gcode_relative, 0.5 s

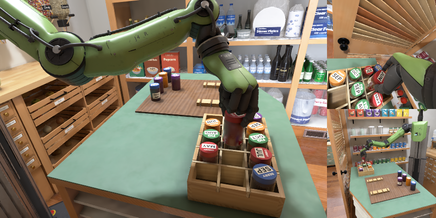R 510 -592 1064, 0 0 -100, -2 -100 0, 23, tips 15 20 124, 16 72 125, 7 44 63, -10 43 56. Base. Camera 204 -860 1293, 40 79 -46, 87 -48 -8

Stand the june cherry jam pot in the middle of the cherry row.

G91 G1 X-3.5 Y-8.5 Z0.3 A0.0 B0.1 C-1.5 S7.8
